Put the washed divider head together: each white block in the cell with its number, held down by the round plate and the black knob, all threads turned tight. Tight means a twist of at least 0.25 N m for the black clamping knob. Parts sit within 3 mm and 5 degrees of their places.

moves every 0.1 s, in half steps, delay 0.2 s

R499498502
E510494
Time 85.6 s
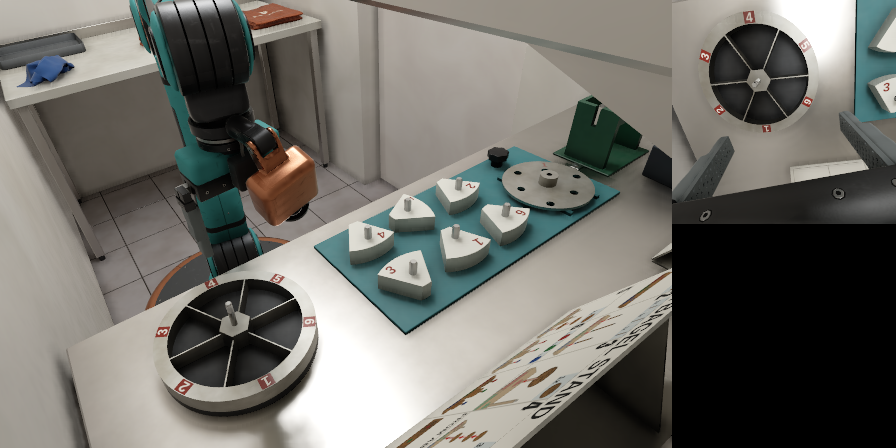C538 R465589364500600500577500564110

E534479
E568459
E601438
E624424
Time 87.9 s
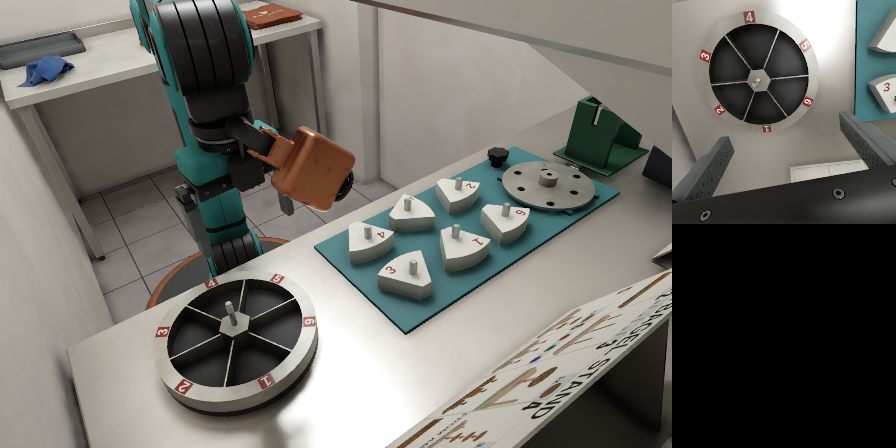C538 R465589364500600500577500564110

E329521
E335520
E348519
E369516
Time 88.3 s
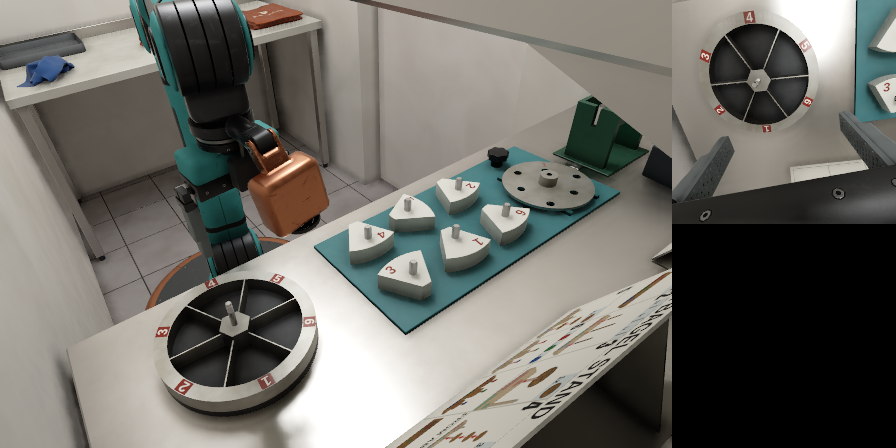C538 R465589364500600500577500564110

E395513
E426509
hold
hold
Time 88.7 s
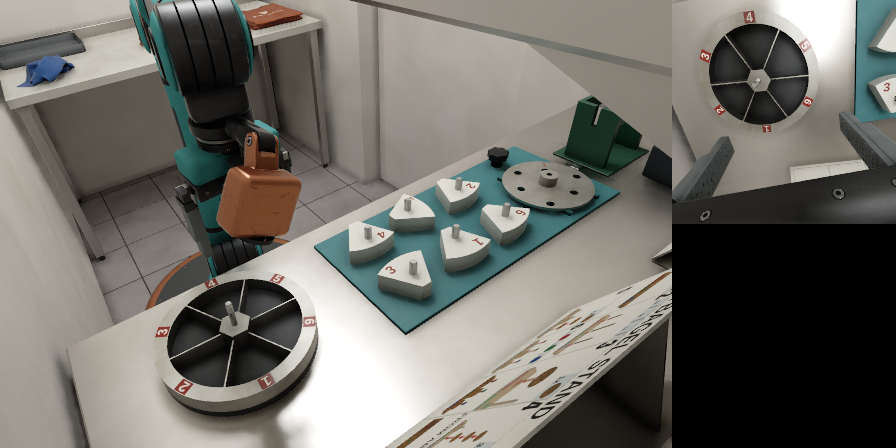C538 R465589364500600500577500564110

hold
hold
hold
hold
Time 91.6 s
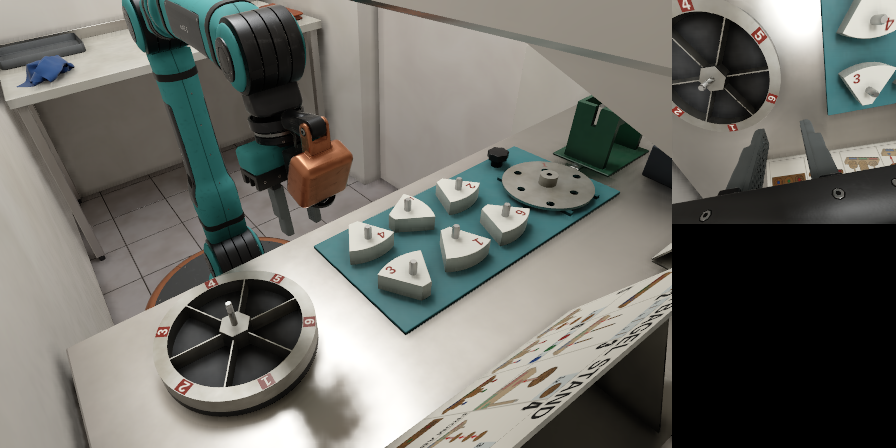C538 R483597376510599486580500560034

R622552583470510477500
R621550585471508478500
R622550584471508479500
R622550584471508479500
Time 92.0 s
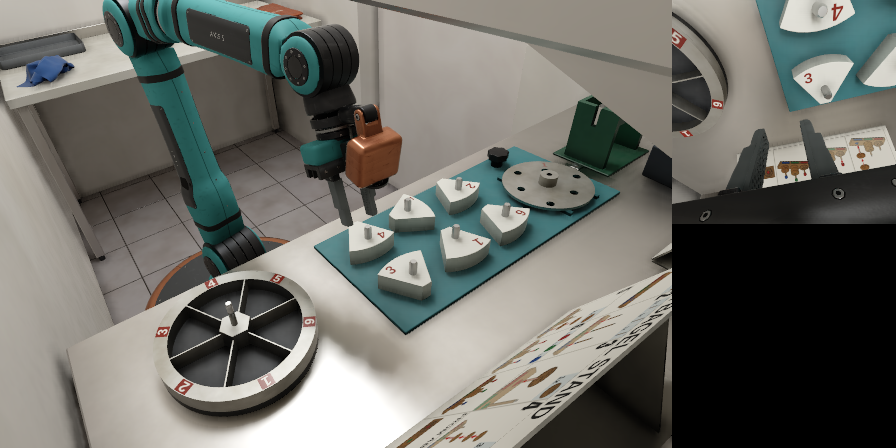C538 R503605389519593468584501555034

R623550583470508479500
R618548580470508480500
R609546575473508482500
R587536562478506486500
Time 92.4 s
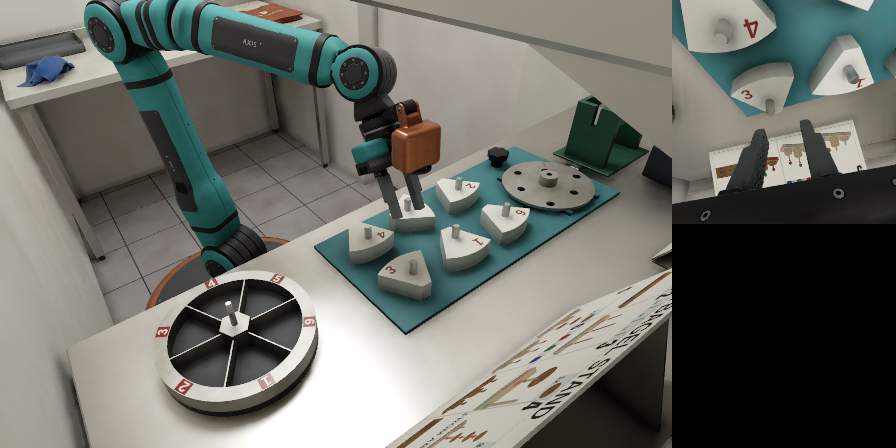C538 R523614403527583452587501550034

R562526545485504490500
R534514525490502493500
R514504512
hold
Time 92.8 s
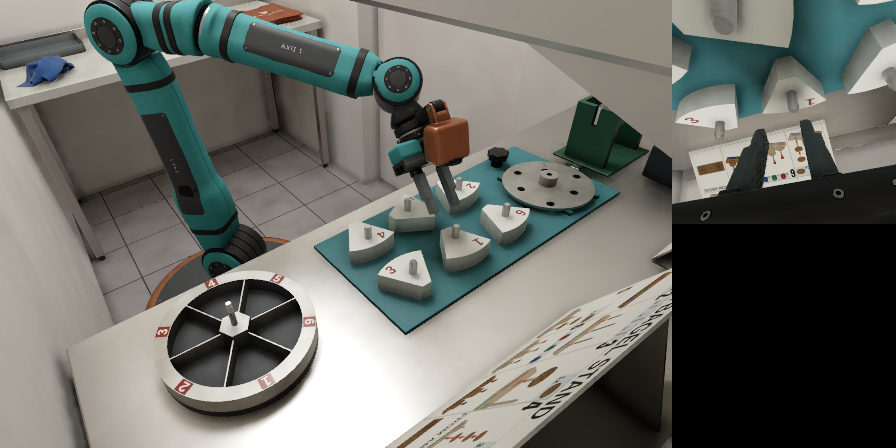C538 R539621413531573439589501546034

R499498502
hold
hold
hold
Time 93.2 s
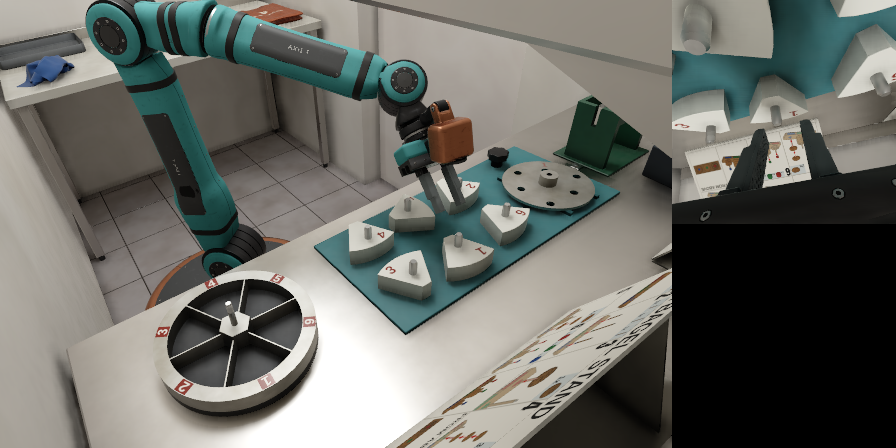C538 R541622415532571438589500546034

hold
R497496501
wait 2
R498496483500502500500
R498500465500506500500
R501510449500508500500
R505522445
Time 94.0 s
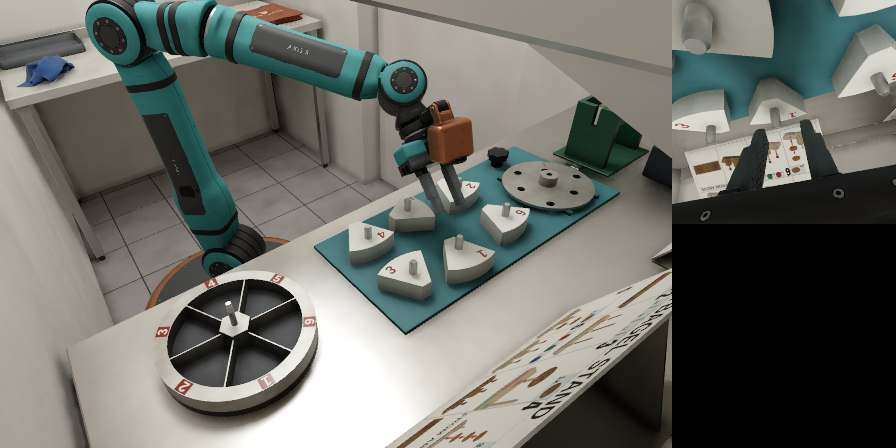C538 R541622414532571438589500546034

R508532451500504500500
R509536462
R509536476
R506530483
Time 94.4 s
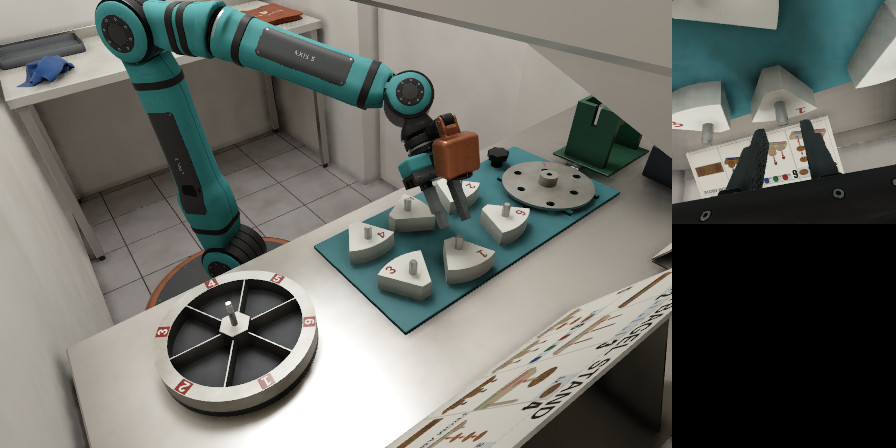C538 R542625406530572437590500543034

R503522488
R502516492500500500466
hold
hold
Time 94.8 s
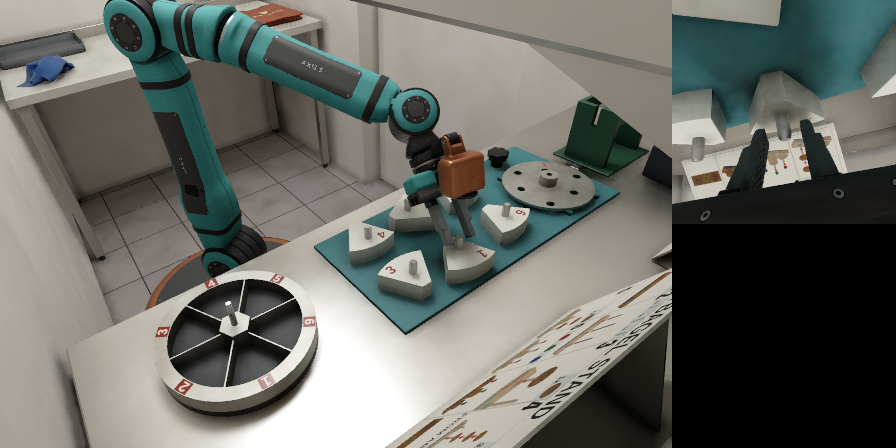C538 R544630402529572437591500542034

hold
R497498501
R497484501
R496468500
R489440495
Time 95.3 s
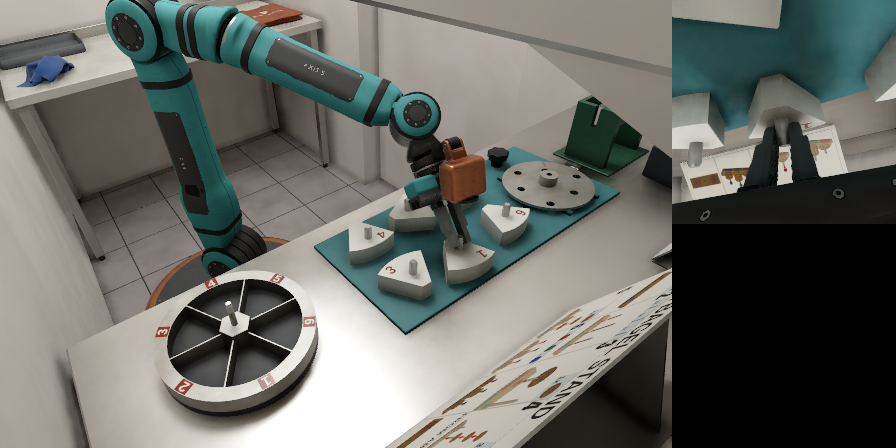C538 R544632401529572437591500542013

R475418486
R447408471498498499500
R417410455
R391428440498496499500
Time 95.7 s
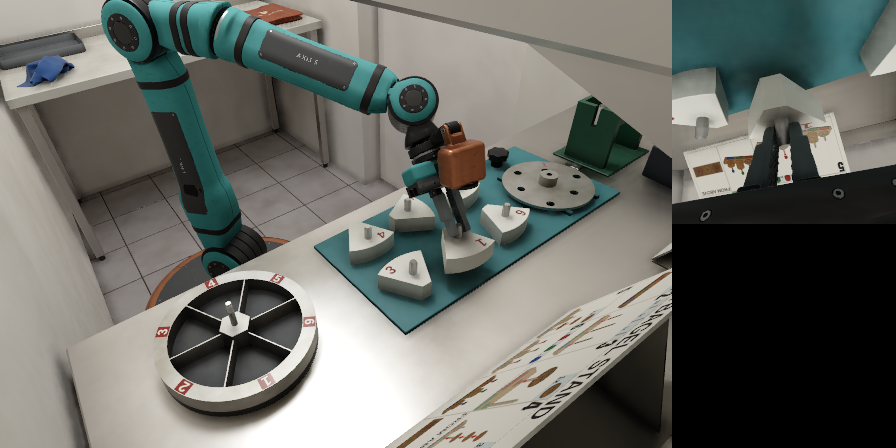C538 R542622400529572437591500542013

R376450430498496499500
R370470424498494499500
R366482423498494499500
R364488423
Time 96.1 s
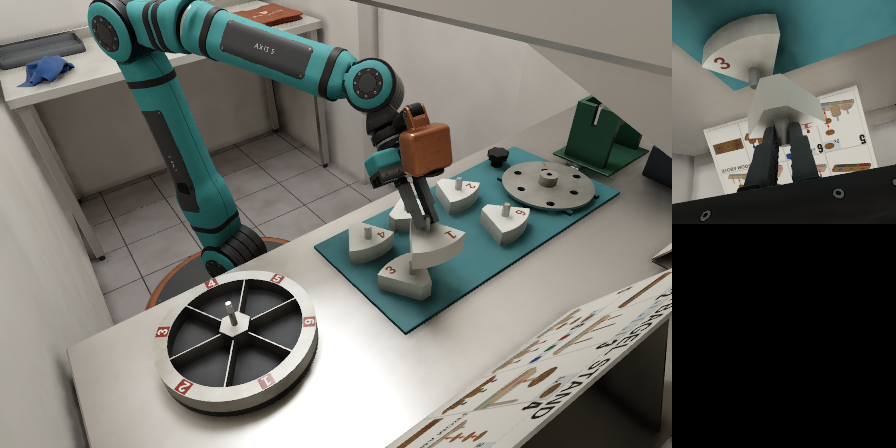C538 R525611390531572438589500545013

R363490425499496502500
R366490424499496502500
R368490425497496501500
R369492426497496501500
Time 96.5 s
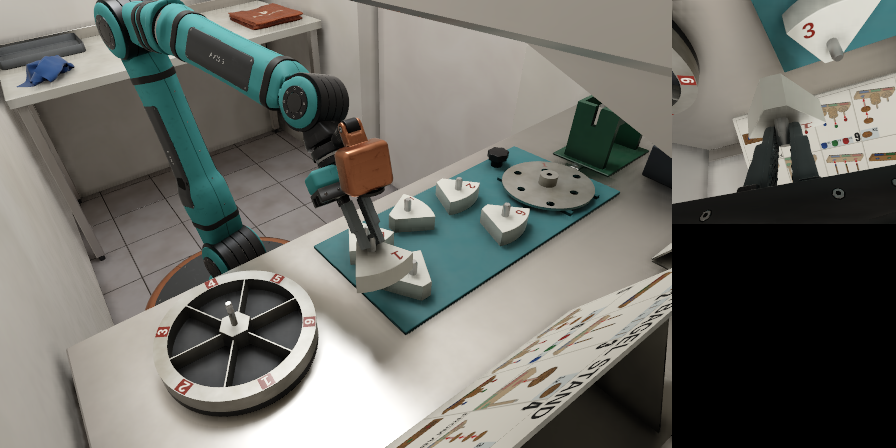C538 R502610377534572439588500548013

R369496427497496501500
R370502426500496500500
R370510425500496500500
R380524432499496502500
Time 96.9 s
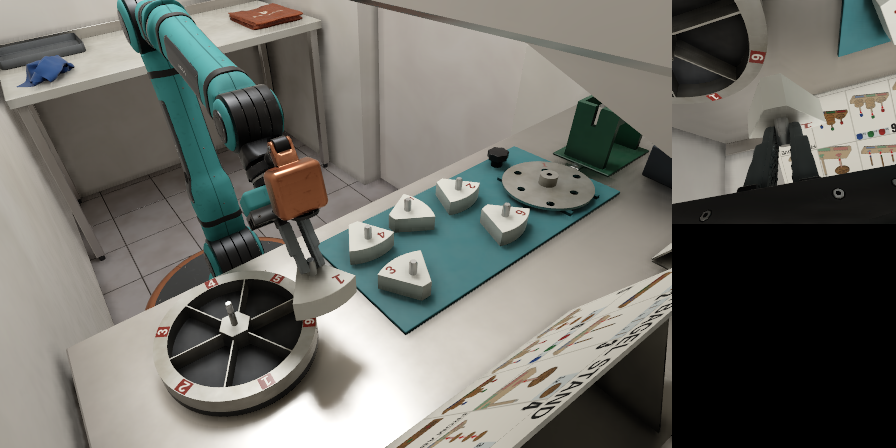C538 R481609364536571440586500551013

R397538443499496502500
R428544461
R455544477
R480532490
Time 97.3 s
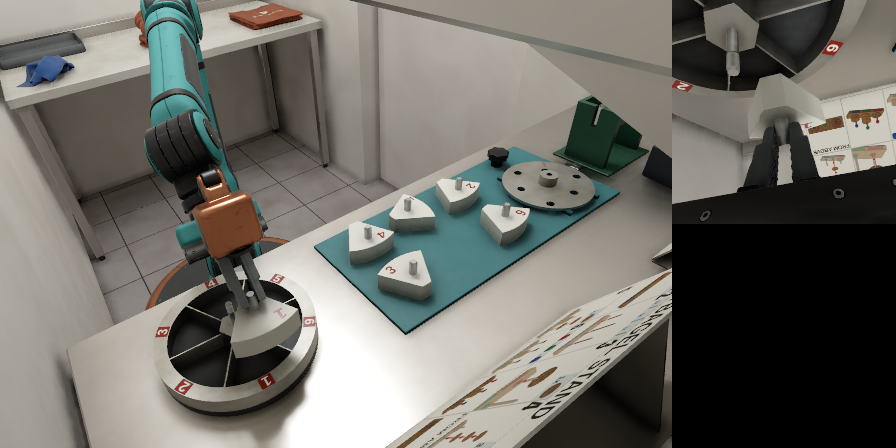C538 R462613353537572441585500553013

hold
hold
hold
hold
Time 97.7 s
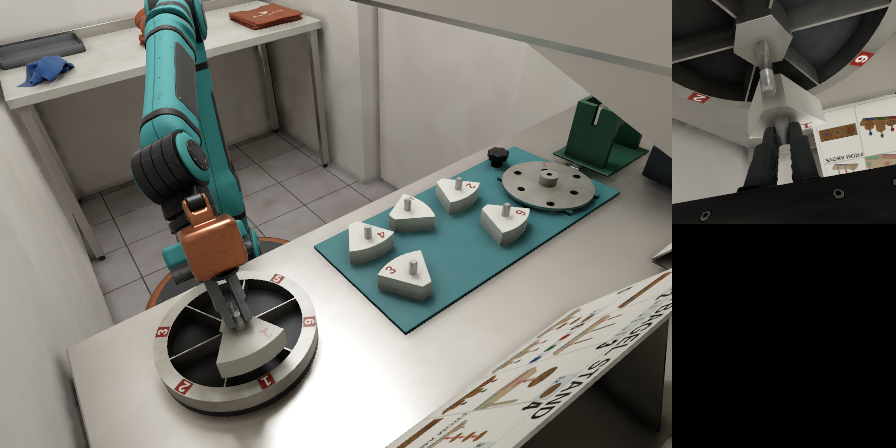C538 R458619351537572441585500553013

hold
hold
R501498503
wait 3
R499502502
R499508502
R499514502
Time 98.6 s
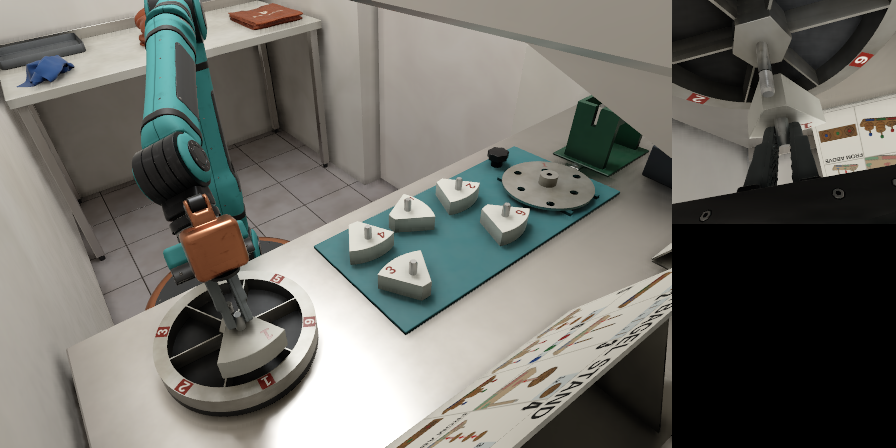C538 R458619351537572441585500553013

R499514502
R498512503
R497510505
R497510505
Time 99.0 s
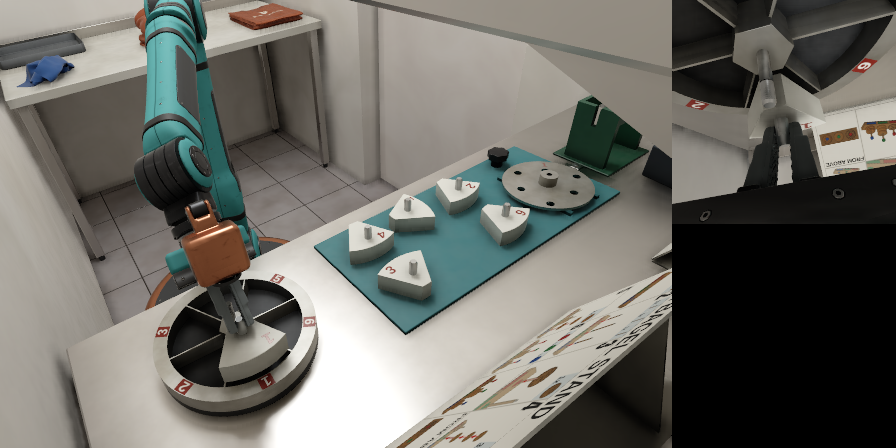C538 R458621351537572441585500553013

R498510503
R498518503
R498522503
R499528502
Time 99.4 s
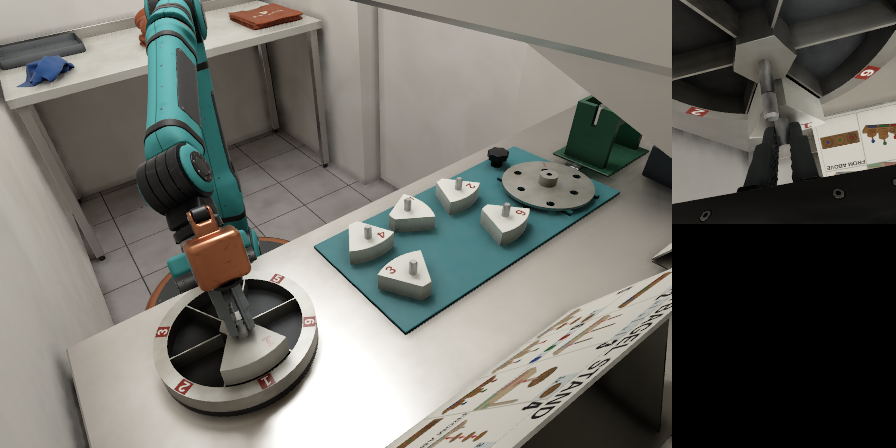C538 R458624351537571441585500553013

R499528502
R499522502
R499514502
hold
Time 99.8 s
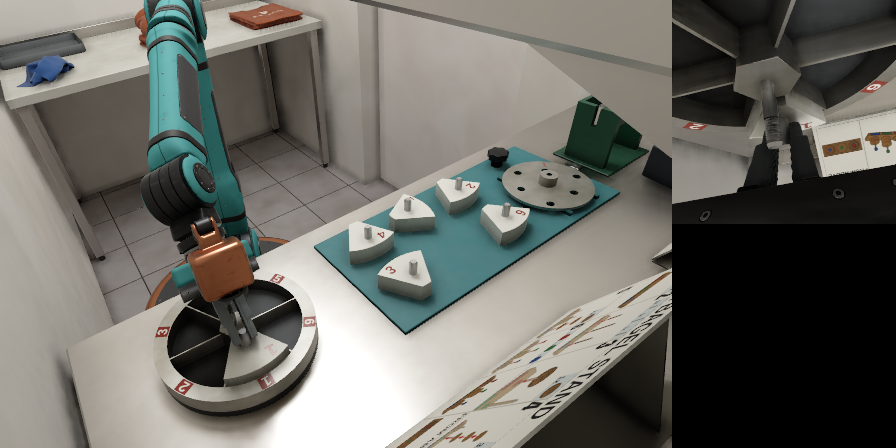C538 R458628351537572441585500553013

hold
hold
hold
R499498502500500500521
hold
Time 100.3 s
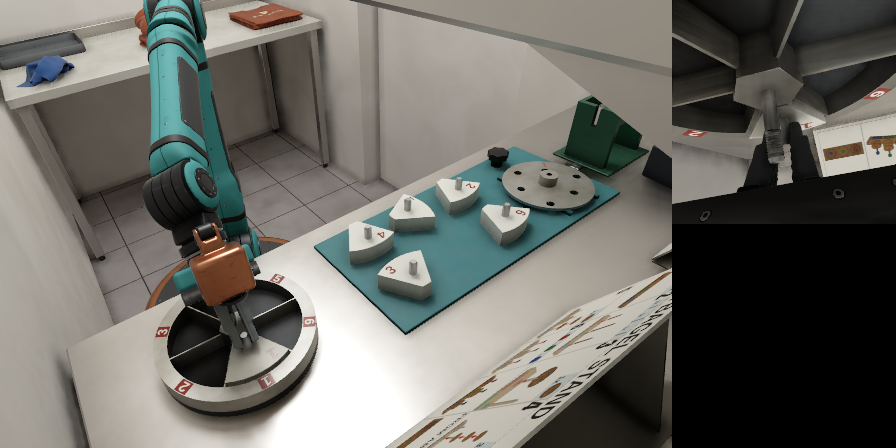C538 R458630351537572441585500553013

hold
hold
R499486502
R499466502
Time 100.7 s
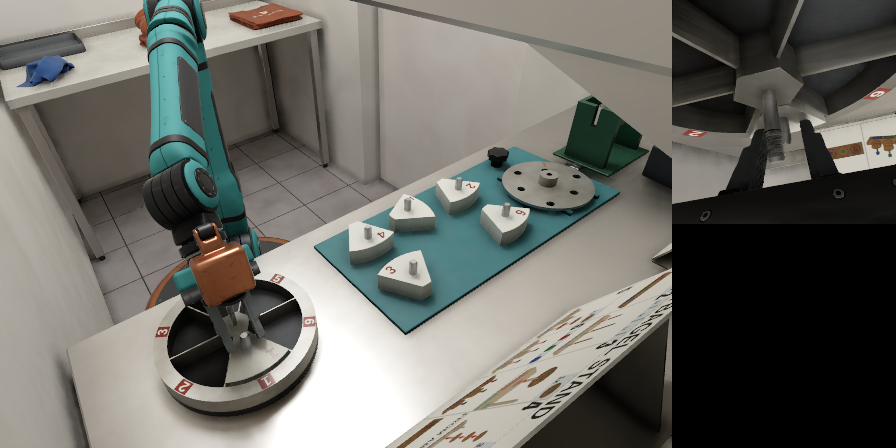C538 R458630351537572441585500553034

R501432503
R502396504
R520384517500504500500
R552398537498510499500
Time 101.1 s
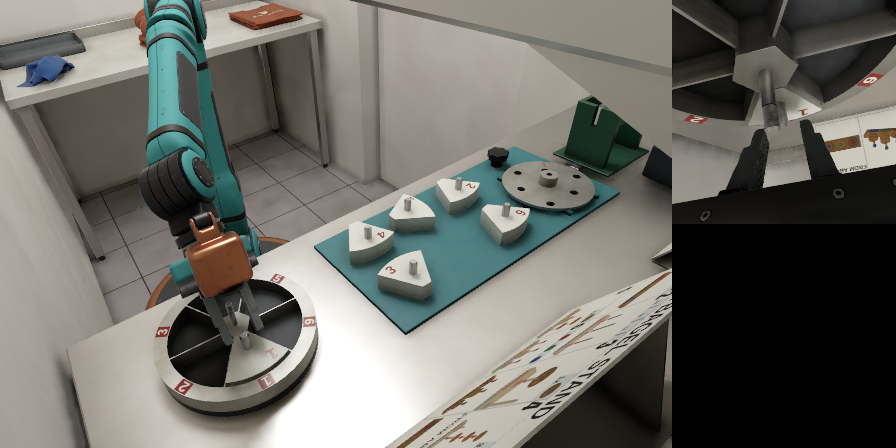C538 R458624351537572441585500553034

R580438557498516499500
R597476567497520498500
R600506570497522498500
R602520569496522498500
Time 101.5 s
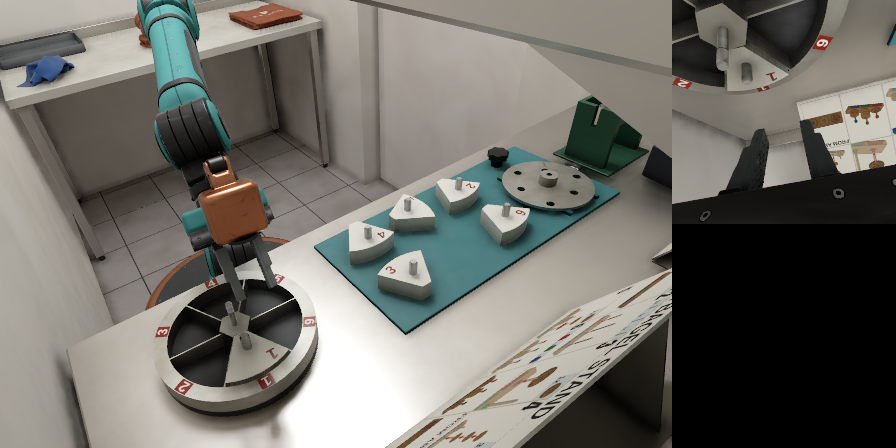C538 R467609357533572439588500548034

R600522568497522496500
R599524568497520497500
R600524568497520497500
R602526571497522497500
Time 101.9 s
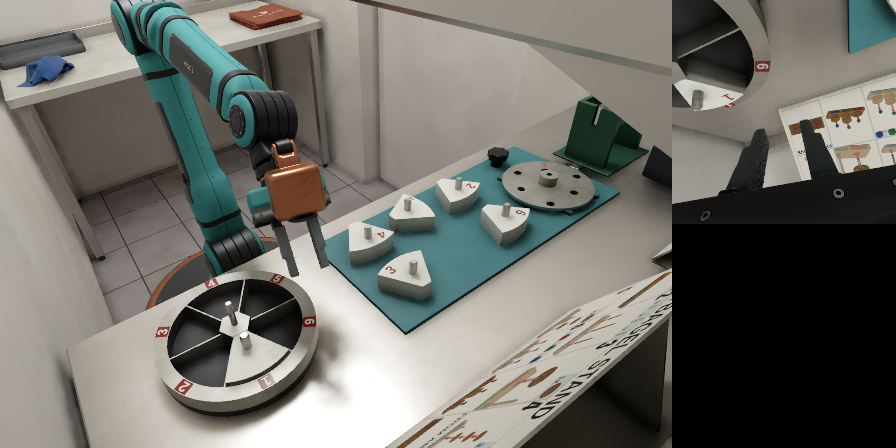C538 R484612369525570433593501536034

R606526573496522499500
R607528574498524499500
R610528576498524499500
R606526573498524498500
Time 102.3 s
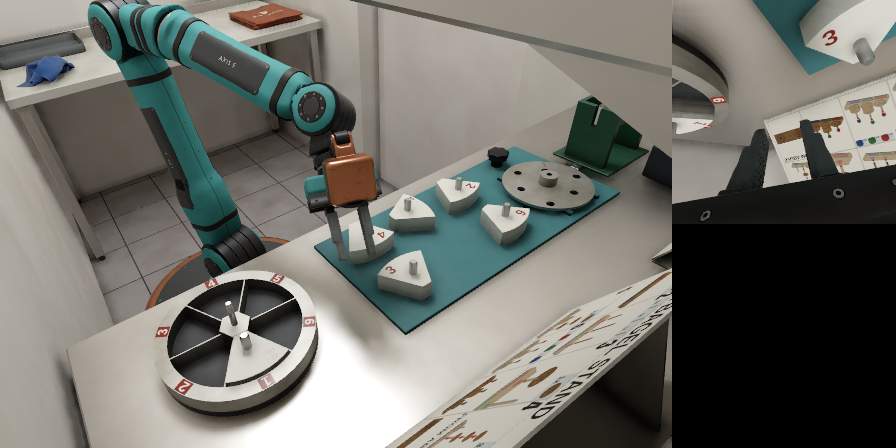C538 R501616380517568429597501524034

R588522561498518498500
R562516544498514498500
R531508524
hold
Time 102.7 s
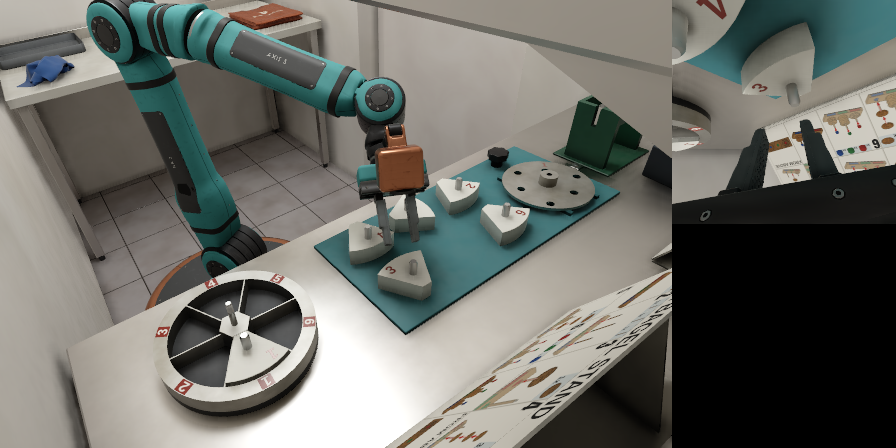C538 R519620392508567426599500511034

R502500502502500500500
hold
hold
R499512492
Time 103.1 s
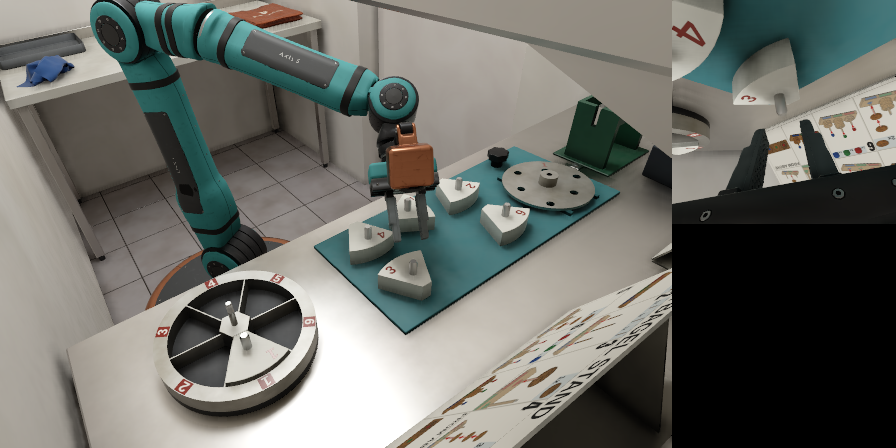C538 R521621394507567426600500509034

R500526482
R500538474
R501540472
R498536476
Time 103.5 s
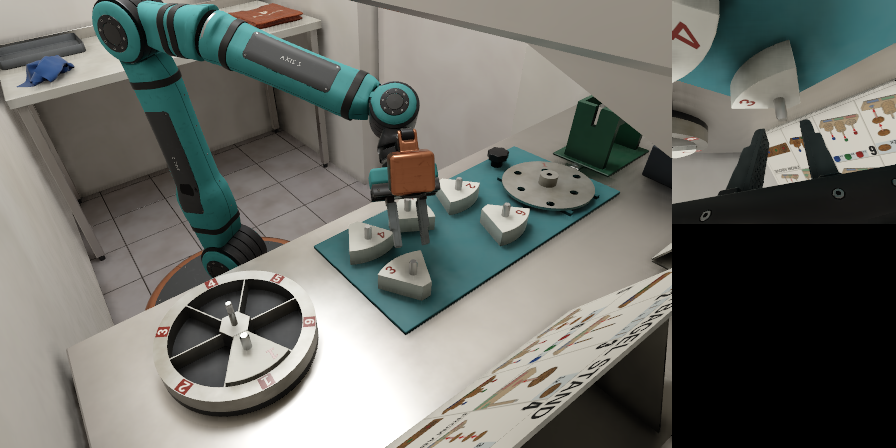C538 R522624392507567426600500509034

R500530482
R499524488
R499516492500500500466
R498508496
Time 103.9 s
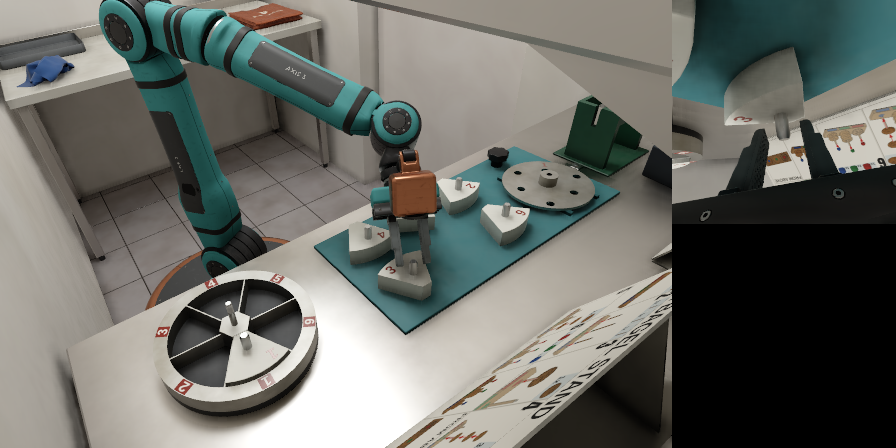C538 R522630388507567426600500509034

hold
hold
R498496500
R498484500
R496464500
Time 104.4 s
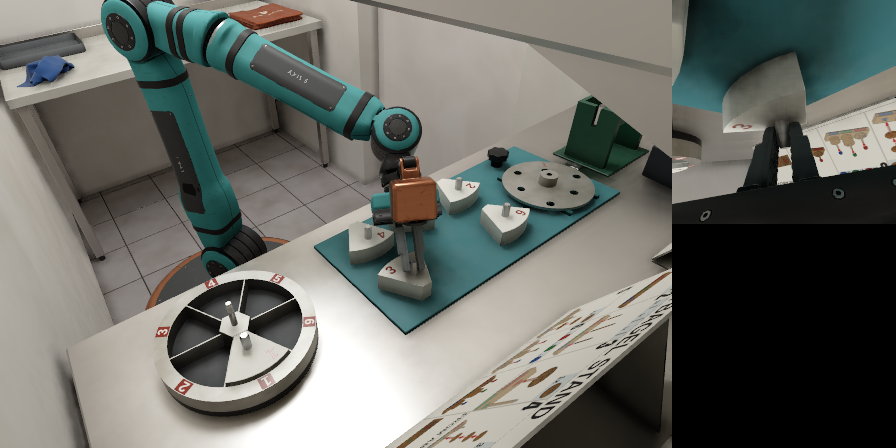C538 R522632387507567426600500509013

R490434499500498500500
R480410498500494500500
R461388490500488500500
R439376484498480500500
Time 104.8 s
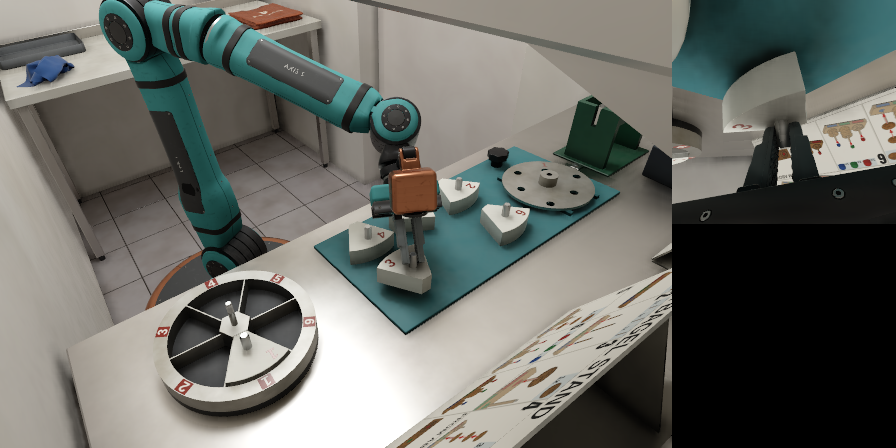C538 R521626387507568427600500510013

R410382475498470500500
R391398471498464500500
R384422469498462500500
R386444469498464499500
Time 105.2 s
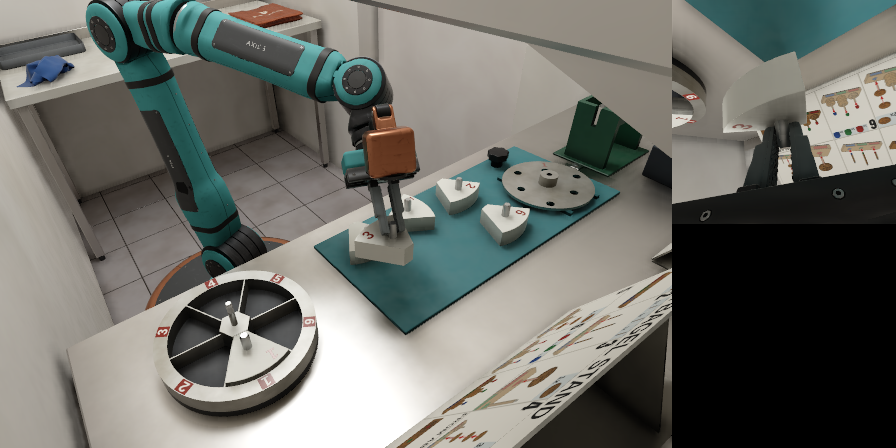C538 R511607384516568428597500522013

R394464470498466499500
R399476472498466499500
R404482475500468500500
R407484476499470502500
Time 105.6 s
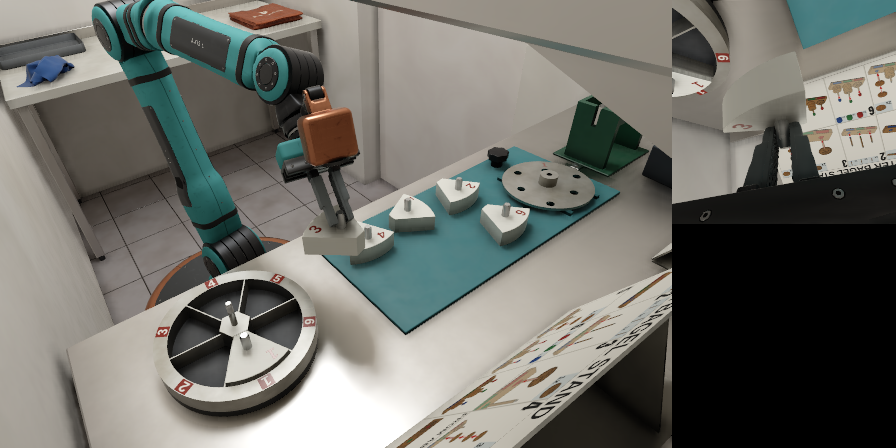C538 R492598378532568433591500543013

R411486475499472502500
R412486476497472501500
R412486477497470501500
R411486476499470502500
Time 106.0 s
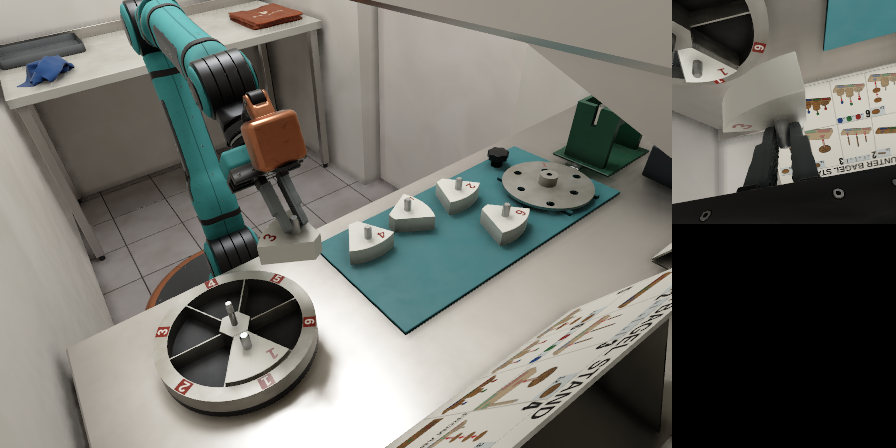C538 R477596374543568440582500558013

R410488474500470500500
R409490473500470500500
R406496473500468500500
R403500473499468501500
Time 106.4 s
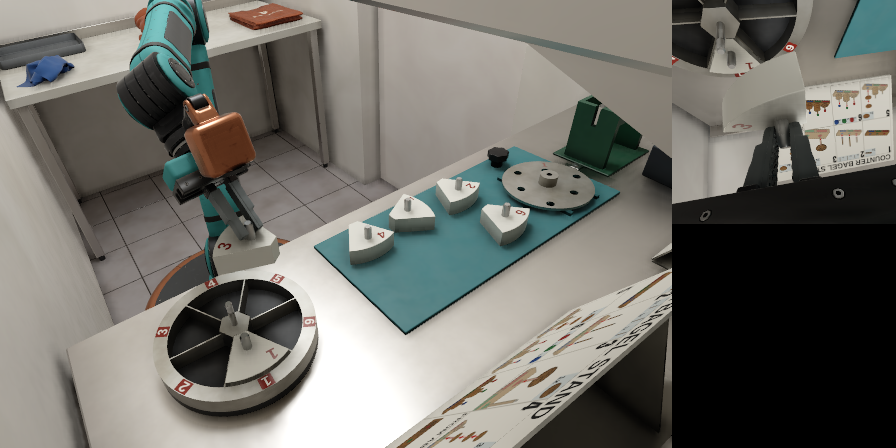C538 R462594370553567448570500571013

R403522473498468501500
R408560473500468500500
R423596479501474502500
R448616486501482502500
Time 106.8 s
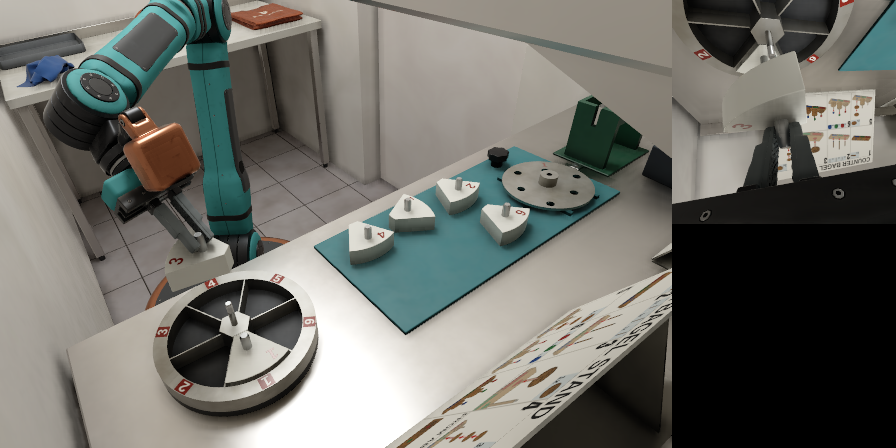C538 R446596365562567458556501583013

R472608496501490502500
R488586502
R495556503
R497528504
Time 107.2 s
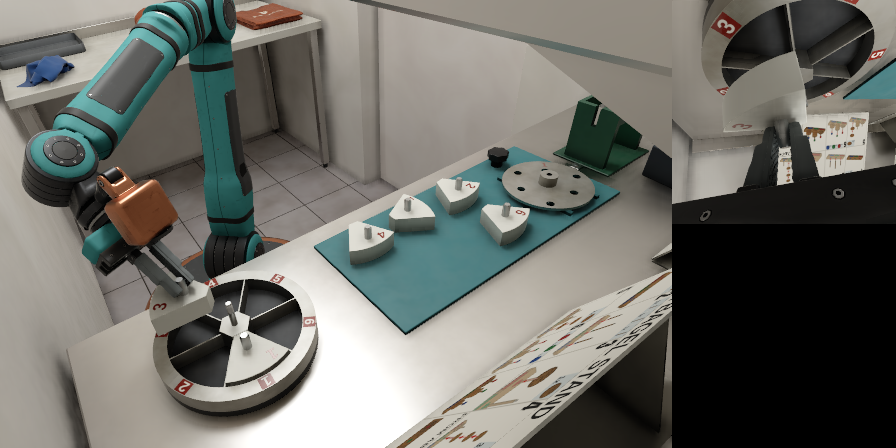C538 R437614362566567465547500588013

R499510503
hold
hold
hold
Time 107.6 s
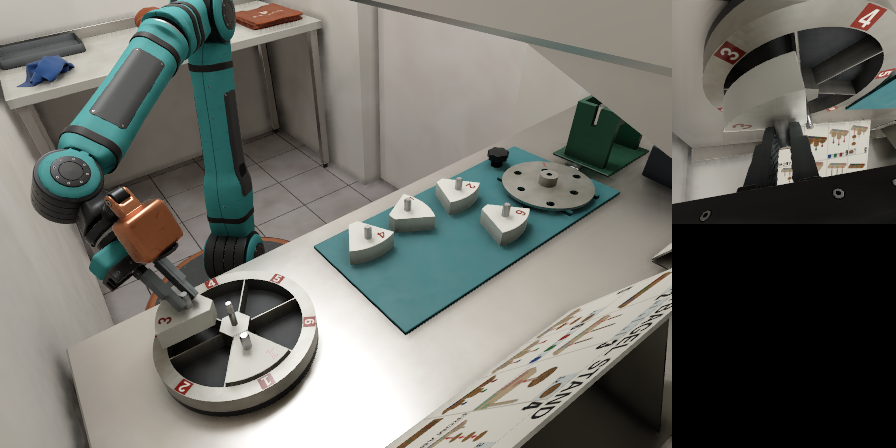C538 R437619362565567465547500588013

R500498500502500499500
R500498500504500500500
R500502500
R499506503
R499512503
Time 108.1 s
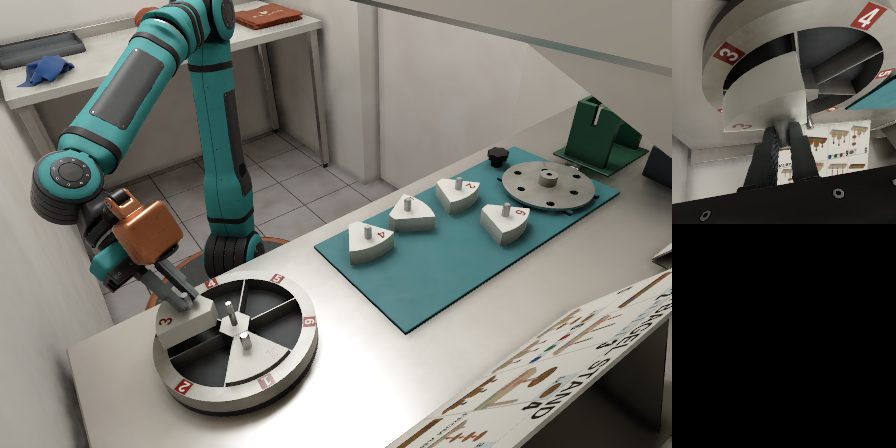C538 R437619362565568466547499588013

R499512503
R501512502
R504510503
R504510503
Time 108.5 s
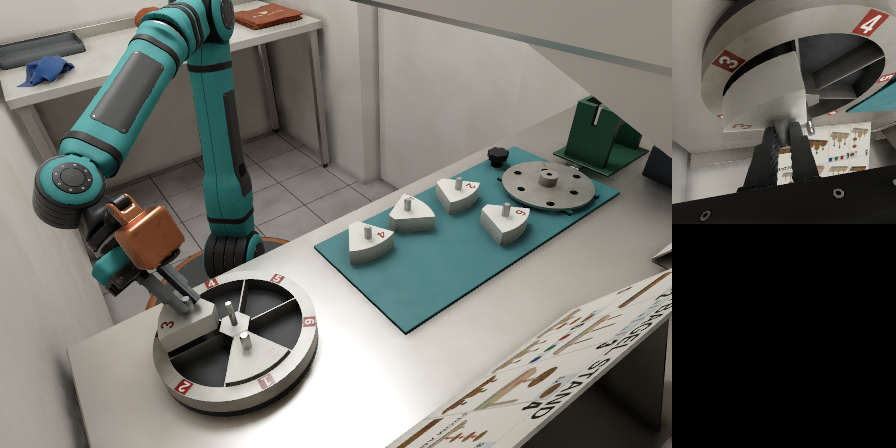C538 R437622362565568467547498588013

R501512502
R498516501
R498522501
R498526501
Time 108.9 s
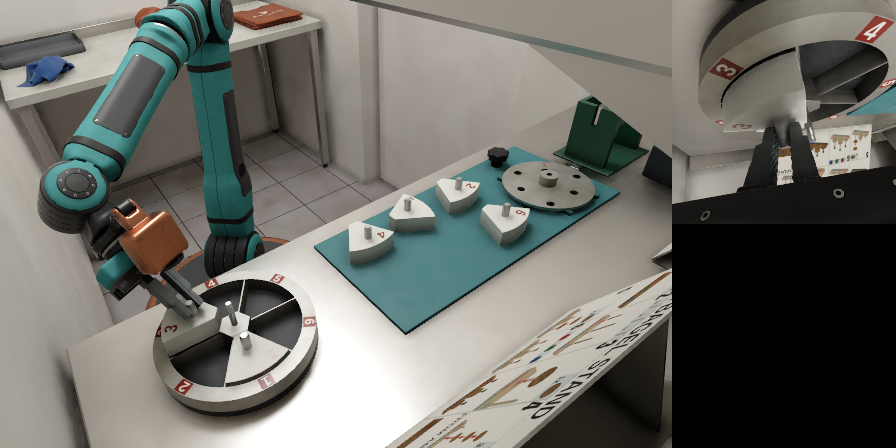C538 R438624362565568467547498588013

R497528504
R497522504
R499514503
R498506501
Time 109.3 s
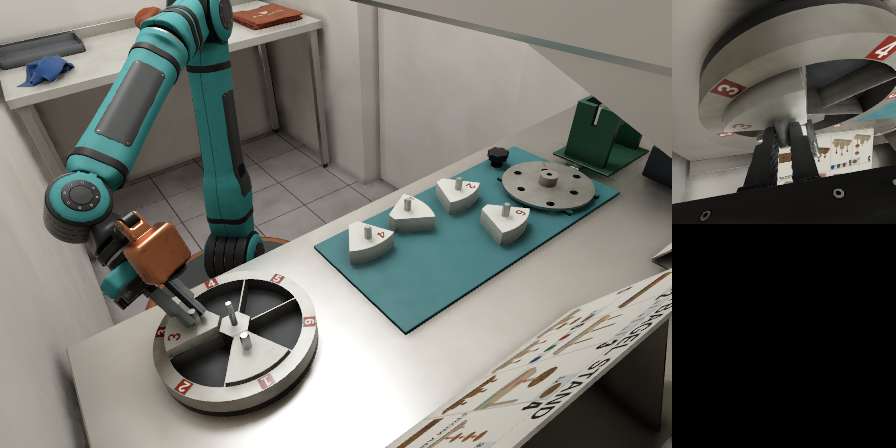C538 R438629362566568467547498588013

hold
hold
R499498503
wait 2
R499498503500500500521
hold
